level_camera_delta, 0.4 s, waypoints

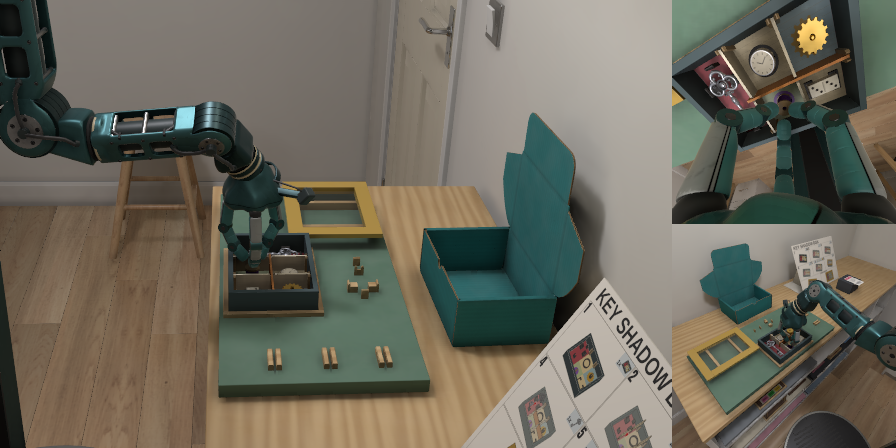R -101 724 1299, 1 100 -1, -75 0 -66, 15, tips 0 -16 153, 13 8 153, -14 8 153. Base. Camera 803, 2 45 89, 100 -5 0

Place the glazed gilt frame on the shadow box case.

R500484500499500501501t500500500i500500500m500500500 B500500500
